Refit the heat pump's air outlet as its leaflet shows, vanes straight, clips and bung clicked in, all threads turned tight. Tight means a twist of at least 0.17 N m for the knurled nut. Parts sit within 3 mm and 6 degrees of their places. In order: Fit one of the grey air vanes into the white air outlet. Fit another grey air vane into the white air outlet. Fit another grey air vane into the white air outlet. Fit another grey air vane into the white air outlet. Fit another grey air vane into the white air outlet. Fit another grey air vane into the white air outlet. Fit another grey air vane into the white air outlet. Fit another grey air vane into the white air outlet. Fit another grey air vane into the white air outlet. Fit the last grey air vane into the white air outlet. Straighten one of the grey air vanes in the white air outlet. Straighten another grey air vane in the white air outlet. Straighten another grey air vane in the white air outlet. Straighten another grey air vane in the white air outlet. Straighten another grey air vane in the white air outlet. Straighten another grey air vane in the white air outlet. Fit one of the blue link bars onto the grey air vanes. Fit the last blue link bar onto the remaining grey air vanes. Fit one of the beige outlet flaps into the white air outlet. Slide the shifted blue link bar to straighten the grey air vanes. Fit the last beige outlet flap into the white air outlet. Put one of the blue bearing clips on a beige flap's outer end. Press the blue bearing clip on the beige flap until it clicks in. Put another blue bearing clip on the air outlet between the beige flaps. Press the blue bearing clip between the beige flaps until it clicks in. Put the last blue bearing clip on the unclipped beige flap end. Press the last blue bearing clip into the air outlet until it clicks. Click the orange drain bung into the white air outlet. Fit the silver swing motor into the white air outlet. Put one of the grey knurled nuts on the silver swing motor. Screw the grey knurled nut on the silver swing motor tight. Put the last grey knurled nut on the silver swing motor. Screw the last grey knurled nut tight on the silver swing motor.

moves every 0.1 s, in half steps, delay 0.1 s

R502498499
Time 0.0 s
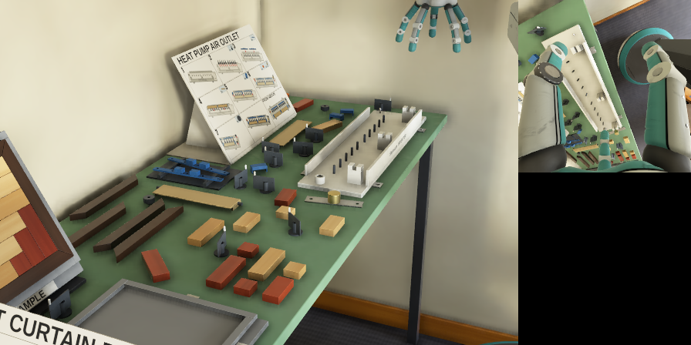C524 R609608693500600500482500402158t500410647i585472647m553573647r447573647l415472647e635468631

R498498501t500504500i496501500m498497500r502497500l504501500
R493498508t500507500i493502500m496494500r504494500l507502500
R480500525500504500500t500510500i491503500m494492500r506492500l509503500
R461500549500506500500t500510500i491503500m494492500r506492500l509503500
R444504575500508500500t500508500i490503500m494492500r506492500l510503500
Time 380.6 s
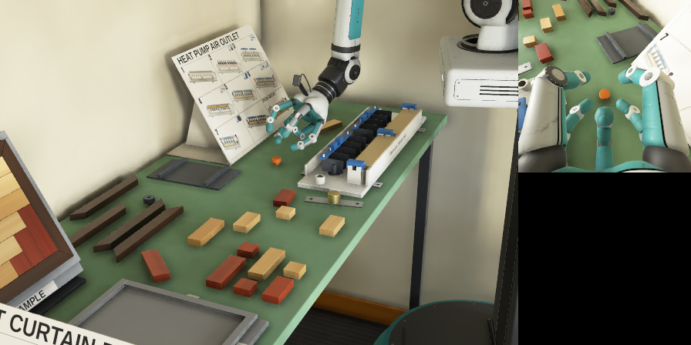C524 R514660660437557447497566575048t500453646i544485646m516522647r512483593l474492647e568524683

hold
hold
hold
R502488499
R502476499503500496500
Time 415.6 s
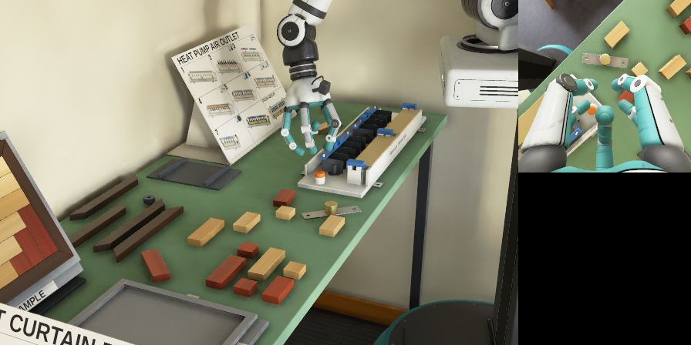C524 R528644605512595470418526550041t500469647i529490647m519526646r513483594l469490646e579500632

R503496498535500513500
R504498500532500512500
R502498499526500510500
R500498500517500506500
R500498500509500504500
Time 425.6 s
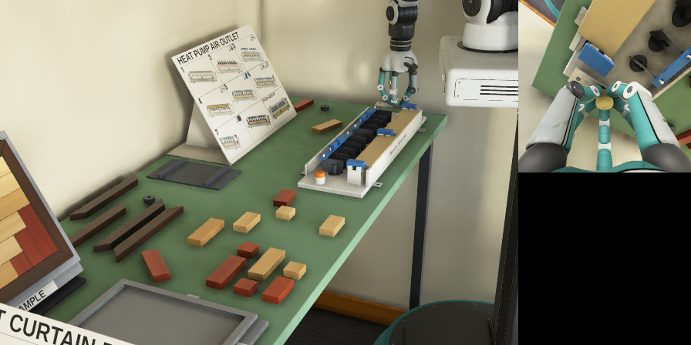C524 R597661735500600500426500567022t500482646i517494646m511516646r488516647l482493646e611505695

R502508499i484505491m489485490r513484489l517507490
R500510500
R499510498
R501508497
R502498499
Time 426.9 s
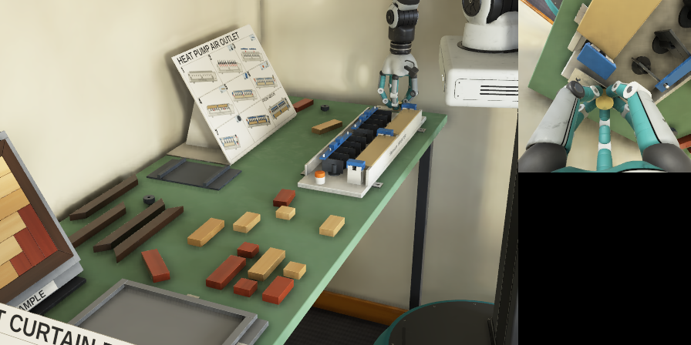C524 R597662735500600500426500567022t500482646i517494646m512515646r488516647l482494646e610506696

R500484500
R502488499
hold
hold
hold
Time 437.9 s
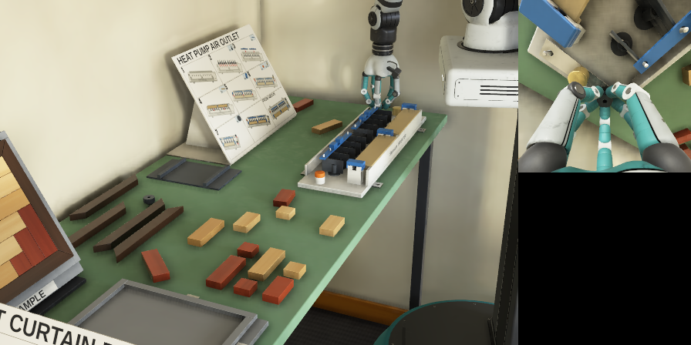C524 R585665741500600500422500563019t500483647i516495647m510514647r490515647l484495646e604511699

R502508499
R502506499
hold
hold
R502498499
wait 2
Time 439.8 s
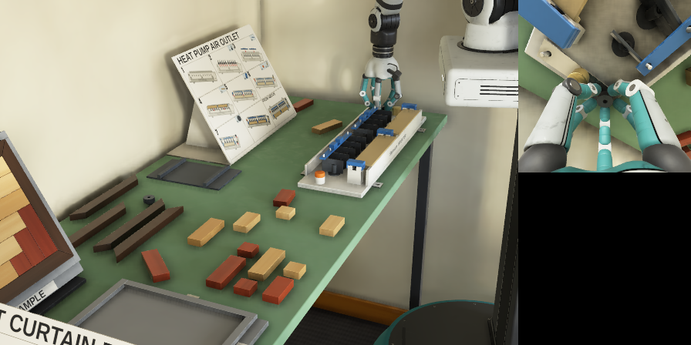C524 R585666741500600500422500563029t500477646i521493646m513518646r487519647l480493646e603512700

R499494498
R500490500
R503486501
R504486503
hold
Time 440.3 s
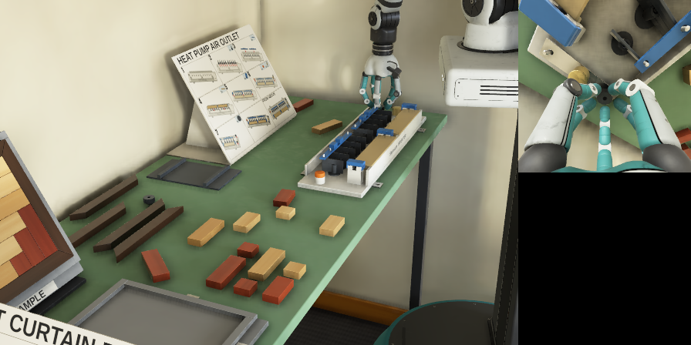C524 R585664741500600501422500563030t500478647i521493647m514519647r487519647l479493647e604510699

R502496499r500499500
hold
hold
R497496504t500503500i497501500m498498500r501498500l503501500
R492494511t500506500i494502500m496495500r503495500l506502500
R488492516m494492500r504495500l505501500
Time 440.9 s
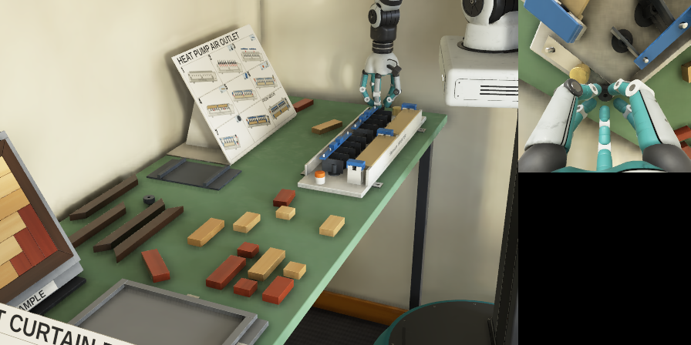C524 R585663742500600501422500563027t500479647i520494647m513518647r487517647l480494647e604510698

R486490520t500505500i494502500m497495500r503496500l505501500
R487488521500500500500t500502499i499501499m497495500r503496500l505502500
R489494513t500507497i490503495m494492495r505493496l509503496
R479504503t500519489i474508482m484478482r515479483l524508483
R472516495t500503500i497501500m499500500r501499500l501500500
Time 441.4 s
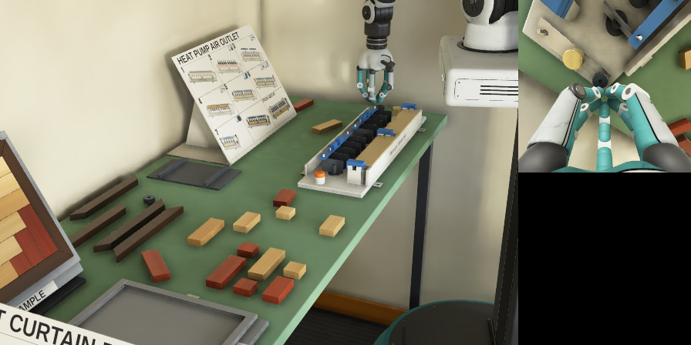C524 R580662746500600500422500563004t500489644i510496644m505507644r494508644l491497644e602512699

R486518492t500503498i494503496m496494496r505494496l507503496
R508514491t500514491i481507486m488483485r514482485l521507485
R522506499t500500501i501500502m502502502r500500501l498500502
R526502509t500500501i500501500m500500501r501499499l500500501
R530502508t500498501m500499500r501498499
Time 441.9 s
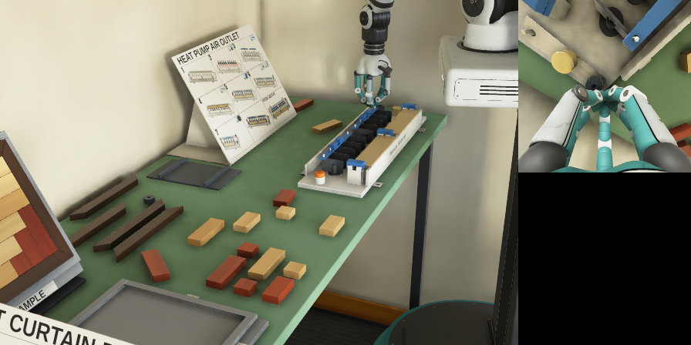C524 R580665746500600500422500563005t500490645i511497645m506508646r493510646l491498645e601514700

R531502503t500497502i501499501m501501501r500499500l498498501
R534500495t500496502
R533498489t500499501l498499501
R533500481i499496501
R531500478t500501500i499494502l501500500
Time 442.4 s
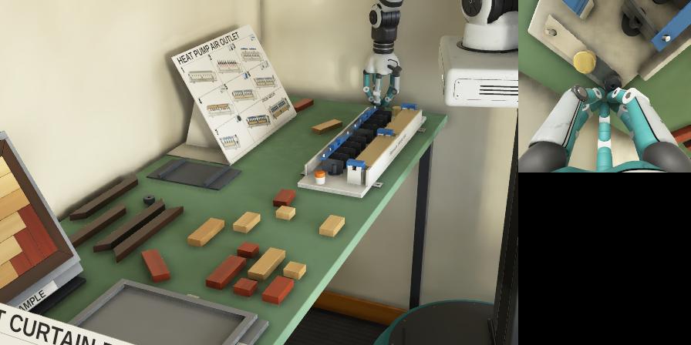C524 R587665747500600501422499563012t500487647i511503645m506513648r492511647l488496647e605513702

R525496484i502493503l501500500
R518488495i504492504
R496482509i502497501
R472482516i501500500
R452488513
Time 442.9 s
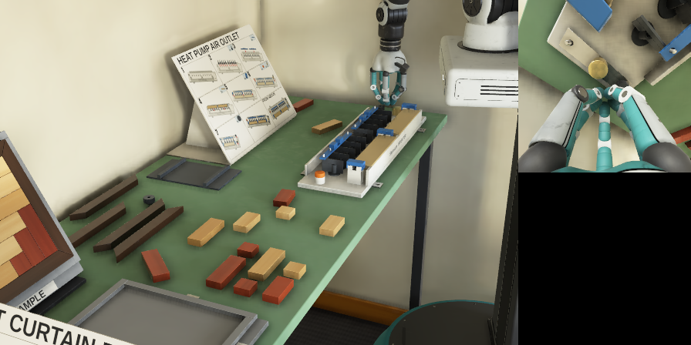C524 R590663746500600500422500563010t500486647i511495647m508510647r492511647l489496647e608511700

R445496504
R450506494
R463512487
R485516486
R508514489
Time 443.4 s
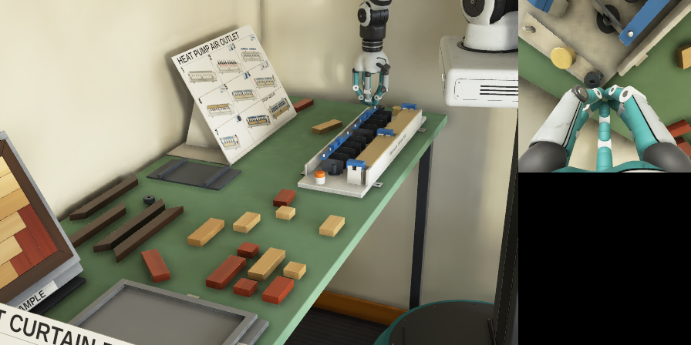C524 R578664746500600500422500563010t500487647i512496647m508510647r492511647l489496647e601513700

R522508499
R527502508
R530502508l500499500
R531502503
R535500496t500496502
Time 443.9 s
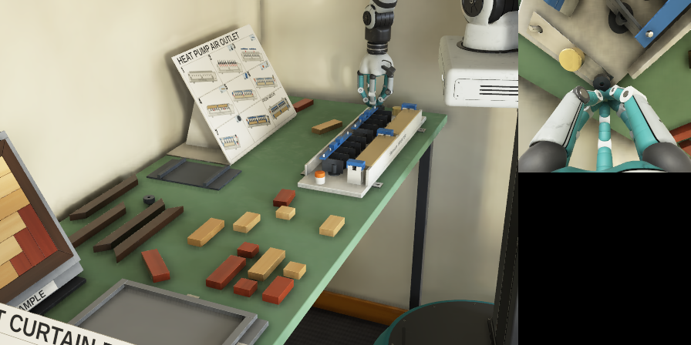C524 R584665748500600500422500563009t500489646i513499647m507511648r492511647l488497647e604514702

R534498490
R533500481t500500499i498496500
R530500476t500501499
R525496484i503493503
R518488495t500501500i505493503
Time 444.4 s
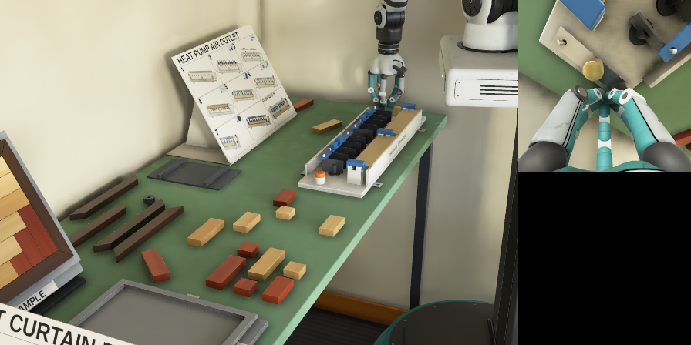C524 R591665745500600500422500563011t500487647i509498645m507512648r492510647l488496647e607512701

R496482509i503497502
R473480517i501499501
R453488515i500501500
R445496504
R448506493
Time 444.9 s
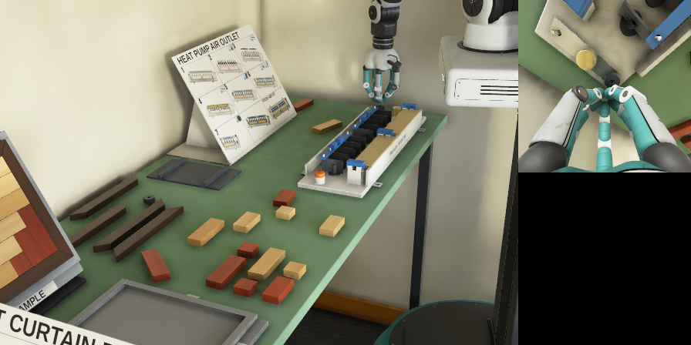C524 R583662748500600500422500563010t500487647i512496647m508511647r492510647l488496647e604512700

R460512486
R487516485
R510514490
R522508499
R526502509
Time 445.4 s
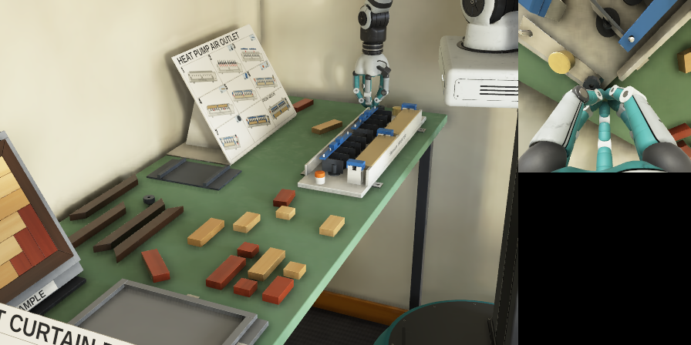C524 R580665746500600500422500563008t500490645i512497647m508511648r492510647l488497647e601514701

R530502508t500497502
R532500505t500496502
R535500496t500496502
R534500490
R533500481t500500499i499496501
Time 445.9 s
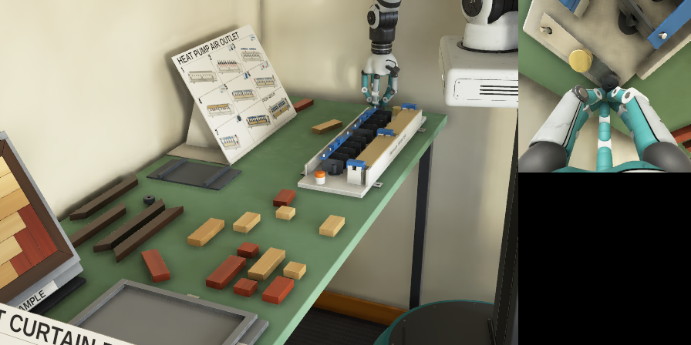C524 R587665748500600501422499563011t500487647i511503645m506513648r492510647l488496647e605513702

R530500476t500501500i500492502
R525494484i503493503
R518488495i505493503
R494482510i503498501
R471482518i501500501
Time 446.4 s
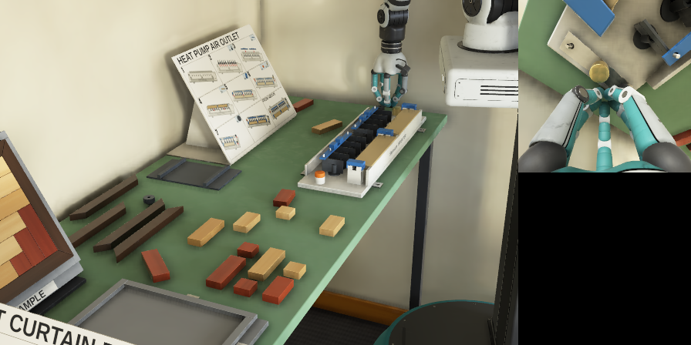C524 R592664745500600500422500563010t500487648i511496647m508511648r492510647l488496647e608511701

R454488512i500501500
R449494503t500501499
R465498499
hold
hold
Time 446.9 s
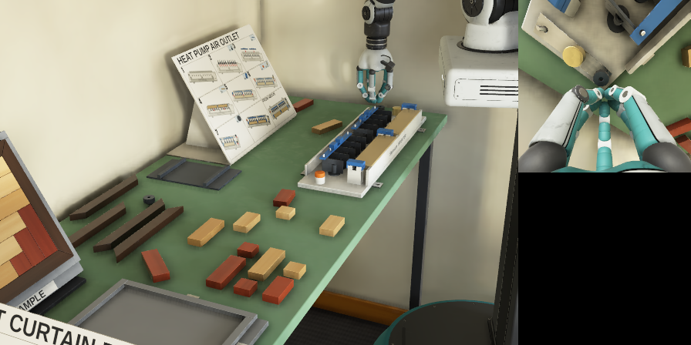C524 R582662748500600500422500563010t500487647i511496647m508511647r492510647l488496647e603512700

hold
hold
R484506493
R472512486
R485516486
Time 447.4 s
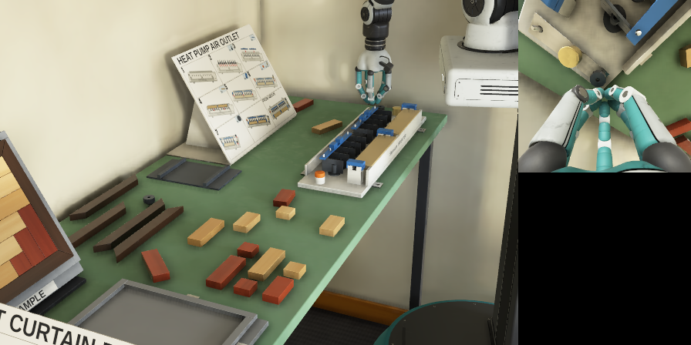C524 R579663747500600500422500563010t500487647i511496647m508511647r492510647l488496647e601513700

R508514489
R520508498
R525502507
R530502508
R532502505t500496502
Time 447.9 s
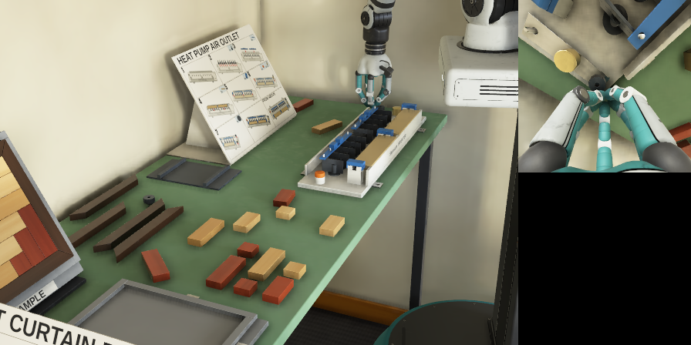C524 R582666747500600500422500563008t500491645i512497647m508511648r492510647l488497647e603514701

R535500496
R534498490
R533500481t500500501i499496500
R531500478t500501500
R525494484i504493503
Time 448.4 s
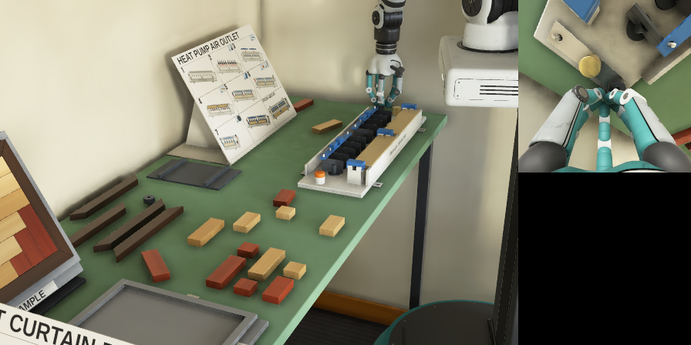C524 R590665746500600500422500563011t500487647i508500644m507513648r492510647l488496647e607512701

R516488496i505494503
R494482510i502498501
R473480517
R454486512
R445496504
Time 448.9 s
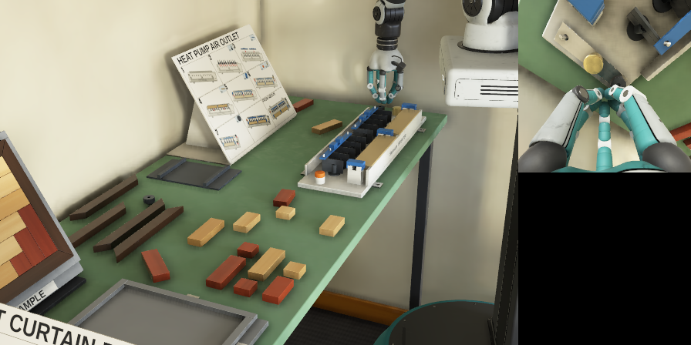C524 R588662748500600500422500563010t500487647i512496646m508511648r492510647l488496647e607511700

R448506493
R460514486
R485516486
R510514490
R522508499
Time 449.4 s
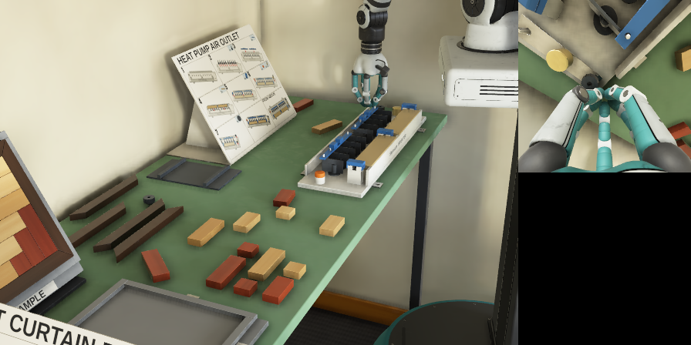C524 R579665745500600500422500563009t500489647i512496646m508511648r492510647l488496647e601514700

R526502509
R530502508t500497501
R532502505t500496501
R535500496
R534498490
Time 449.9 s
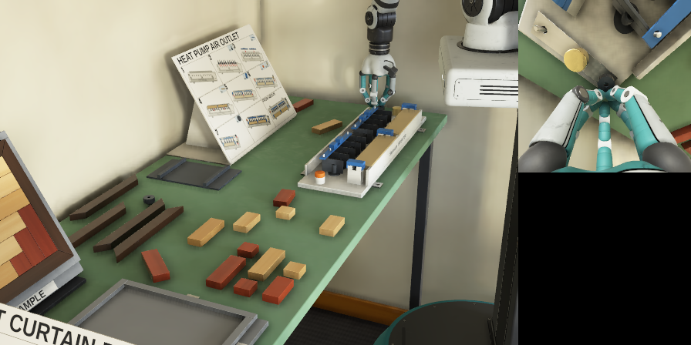C524 R585666748500600500422500563010t500487647i513501646m507512648r492510647l488496647e604514702

R533500481t500501500i499496501
R531500478t500501500i501495502
R525494484i504493504
R516488496
R494482510i502498501
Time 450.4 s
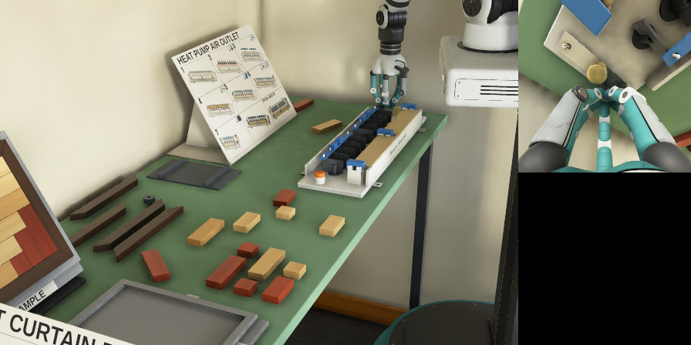C524 R592665745500600500422500563010t500487647i511496647m508511648r492510647l488496647e607512701

R473482517i501500500
R454488512i500501500
R446496503
R448504493
R460512486
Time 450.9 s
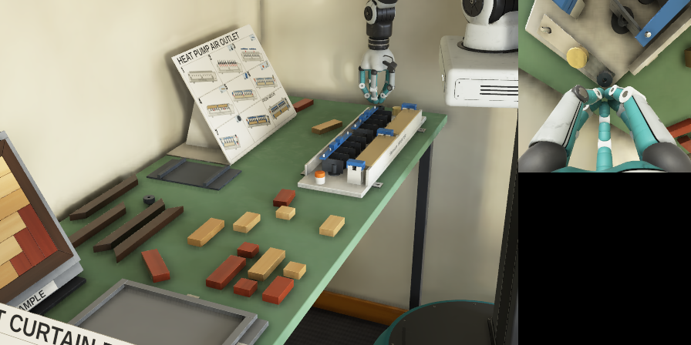C524 R582662748500600500422500563010t500487647i512496647m508511648r492510647l488496647e604512700

R486516487
R510516490
R522508499
R525502507
R530502508
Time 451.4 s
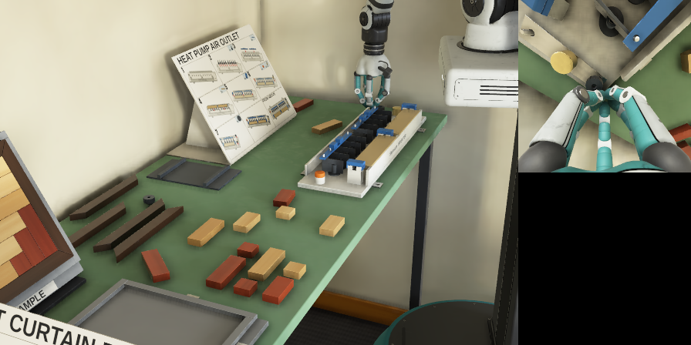C524 R581666747500600500422500563007t500491645i512497647m508511648r492510647l488497647e602514701

R532500505t500496502
R535500496
R534500490i499497499
R533500481i499496499
R530500476t500501500i500492501
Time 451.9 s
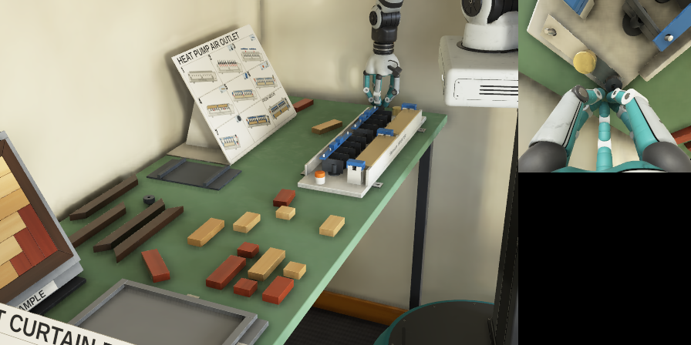C524 R589666747500600500422500563011t500487647i508502644m506514648r492510647l488496647e606513702

R523494485i503493503
R517488497i505493504
R496482509i502498502
R472480516t500501499i501500501
R454486512i500501500
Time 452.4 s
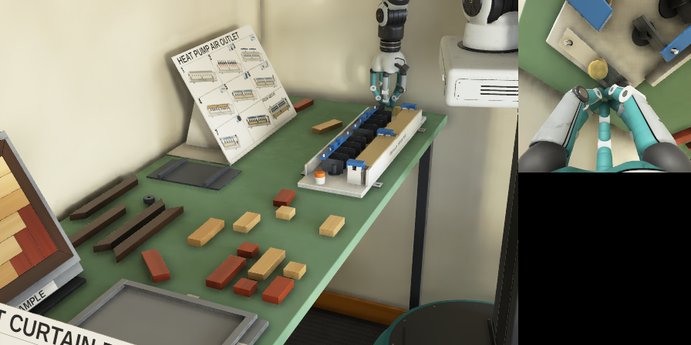C524 R589663747500600500422500563010t500487647i512496647m508511647r492510647l488496647e607511700

R449494503
R465498499
hold
hold
hold
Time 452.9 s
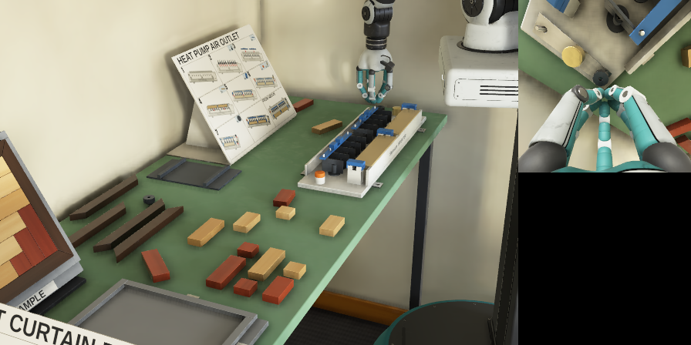C524 R582662748500600500422500563010t500487647i511496647m508511647r492510647l488496647e603512700

hold
R484506493
R472514486
R483518487
R508516489
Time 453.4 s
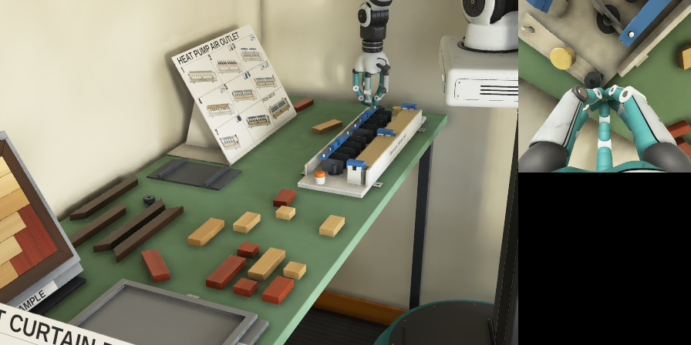C524 R578664746500600500422500563010t500487647i511496647m508511647r492510647l488496647e601513700

R522508499
R525502507
R530500508
R532500505t500496502
R535500496
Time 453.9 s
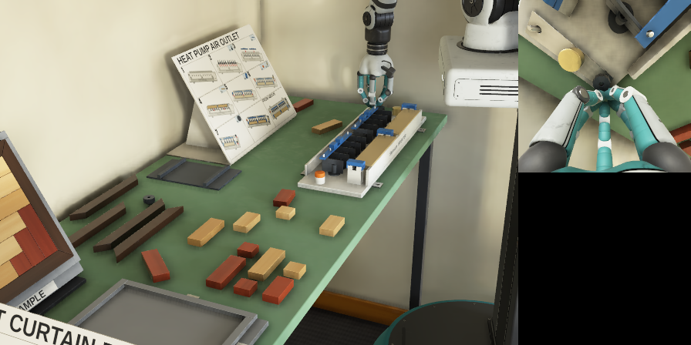C524 R584666748500600500422500563009t500489646i512498647m507511648r492510647l488496647e604514702

R533500489
R533500481t500501500i499496500
R531500478t500501500
R524494486i504493504
R516488496
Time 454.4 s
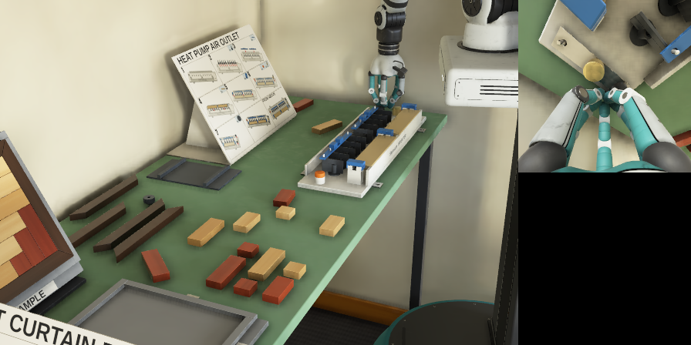C524 R591666745500600500422500563011t500487647i509498645m508512648r492510647l488496647e607512702

R494482510i502498501
R472480516i501500500
R454486512
R446496503
R449506494
